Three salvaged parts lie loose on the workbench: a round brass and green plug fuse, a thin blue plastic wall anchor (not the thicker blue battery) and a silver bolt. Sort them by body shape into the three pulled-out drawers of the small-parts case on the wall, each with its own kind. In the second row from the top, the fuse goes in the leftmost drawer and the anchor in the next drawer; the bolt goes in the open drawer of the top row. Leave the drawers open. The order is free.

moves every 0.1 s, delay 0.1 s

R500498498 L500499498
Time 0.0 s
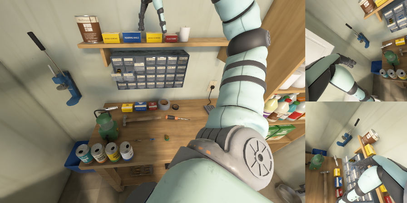C540 R500511355500600500425500566081t513490603i518589604m503590605e568519336 L447512280500600500575500434080t513510603i518411604m503411605e417484208

Rm500499500
Ri498500500m500484499
Ri496500500m500463488
Ri496500500m501453468
Ri497500500m502465463
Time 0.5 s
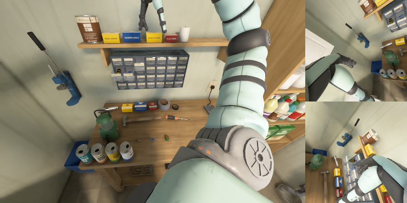C540 R500511355500600500425500566068t513490603i514589604m504552592e568519336 L447512280500600500575500434080t513510603i518411604m503411605e418484208

Rm501485473
hold
Rm500499494
hold
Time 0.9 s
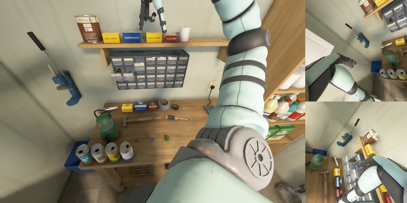C540 R500511355500600500425500566061t513489603i513589604m505537565e568519336 L447512280500600500575500434080t513510603i518411604m503411605e417484208

R500499498
R500501498501497500500
R500503498502493499500
R500505497503488499500
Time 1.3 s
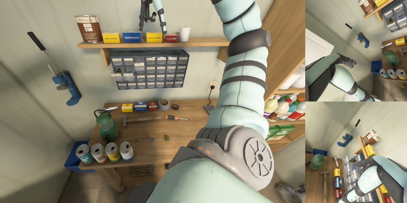C540 R500512355500600501421500562061t513489603i513589604m505536563e569520336 L447512280500600500575500434080t513510603i518411604m503411605e418484208

R500508496504483499500
R499511496505479500500
R498513494505476502500
R496514492506473504500
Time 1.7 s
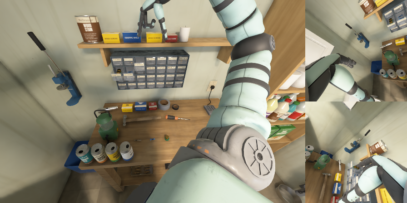C540 R499517354499600509406496535061t513489603i513589604m505536563e575523334 L447512280500600500575500434080t513510603i518411604m503411605e418484208

R494515489506471508500
R492514486505470513500e521516493
R491512484503470519500e521520493
R489508482502473525500e522523492
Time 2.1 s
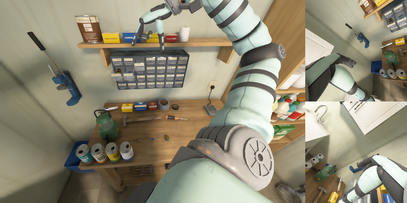C540 R495524349475596511403476490061t513489603i513589604m505536563e583530331 L447512280500600500575500434080t513510603i518411604m503411605e417484208

R489502483501478530500
R491495488500484535500
R494490495497493538500e521530488
R497488505494502539500e520532487
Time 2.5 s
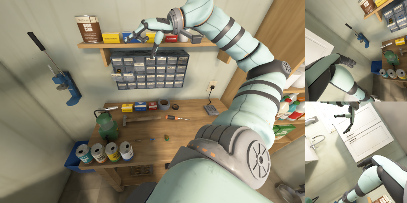C540 R489522344430571501432433469061t513489603i513589604m505536563e592541327 L447512280500600500575500434080t513510603i518411604m503411605e417484208

R502491517491511537500e518533486
R508498529487520532500e516535485
R512512538483526524500e513536485
R514529543479529515500e510537485
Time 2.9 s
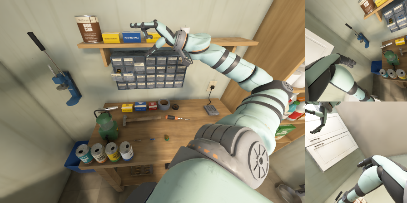C540 R492521357407532516467406498061t513489603i513589604m505536563e599556321 L447512280500600500575500434080t513510603i518411604m503411605e417484208

R514548540476529506500e508535484
R512566532474526496500e507533483
R510580520474521486500e503530484
R508592505475515475500e503525484
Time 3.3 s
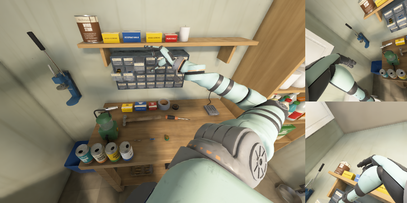C540 R498550373419545537472415544061t513489603i513589604m505536563e601572314 L447512280500600500575500434080t513510603i518411604m503411605e417484207

R510596491479509467500e503518485
R515593481484502462500e504511486
R521585476488495460500e503505489
R525573473491489461500e504500491
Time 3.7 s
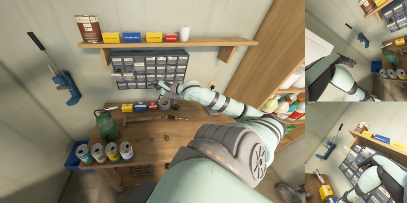C540 R506593366457587524439453563061t513489603i513589604m505536563e603579307 L447512280500600500575500434080t513510603i518411604m503411605e417484208

R527560473493486465500e504496494
R526546476494486471500e504495496
R522533480496487477500e503496497
R517522485497489483500e502496499
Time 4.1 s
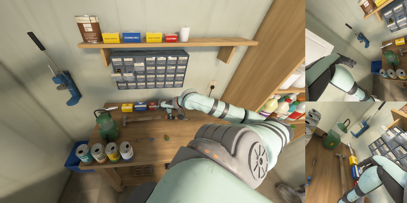C540 R518616355495599511414490550061t513489603i513589604m505536563e604579304 L447512280500600500575500434080t513510603i518411604m503411605e417484208

R511513490497492490500e501497500
R505505495498497495500
hold
R499498499500500500500
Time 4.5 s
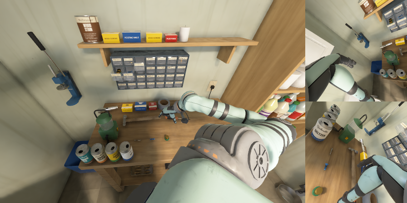C540 R522619352504600508410500544061t513489603i513589604m505536563e604578304 L447512280500600500575500434080t513510603i518411604m503411605e417484208

hold
hold
R501508499t500505501i500495501
R503519498t500511501i500490501
R506531498t500513501i500487501
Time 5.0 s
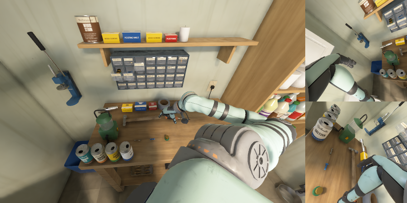C540 R522622352504600508410500544056t513492604i513585605m505536563e604580302 L447512280500600500575500434080t513510603i518411604m503411605e417484208

R508540498t500513500i500487500
R508543497t500511500i500487500e494526480
R508541497t500512500i500489500e493524481
R507531498t500505500i500496500m500500499e494516486
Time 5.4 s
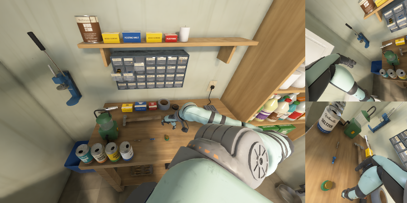C540 R525640351504600508410500544032t513508605i513569605m505536563e602591293 L447512280500600500575500434080t513510603i518411604m503411605e417484208

R504521499t500501500i500499500
R501510499t500502500i500498500
R500502499t500503500
Ri500496500
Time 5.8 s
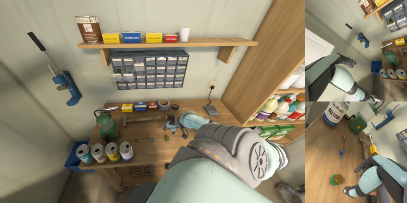C540 R527649351504600508410500544026t513512605i513565605m505536562e601594291 L447513280500600500575500434080t513510603i518411604m503411605e417484208

Ri500499500
Rt500503500i500497500
Rt500501500i500501500
R499497499
hold
